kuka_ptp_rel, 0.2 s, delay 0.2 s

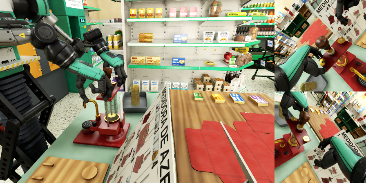R joints 61 57 -75 112 53 -54 32, 479 -139 1030, 1 0 -100, 88 48 0, 44, tips 15 17 124, 24 76 125, 6 77 125, -10 40 66, -22 39 60. L joints 31 27 -44 109 22 -78 32, 480 60 1008, 0 0 -100, -96 29 0, 41, tips 15 -19 125, 23 -75 125, 6 -75 125, -10 -41 66, -22 -40 59. Torso joints 408. Camera 691 -558 1255, -16 90 -41, 99 17 -1

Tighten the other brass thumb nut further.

R: PTP_REL {A1 0.01, A2 -0.02, A3 0.00, A4 0.08, A5 -0.08, A6 -0.08, A7 0.10}
R: GRIP(44.4)
L: PTP_REL {A1 0.02, A2 -5.78, A3 -0.40, A4 -3.01, A5 -9.12, A6 -9.30, A7 12.13}
L: GRIP(40.3)
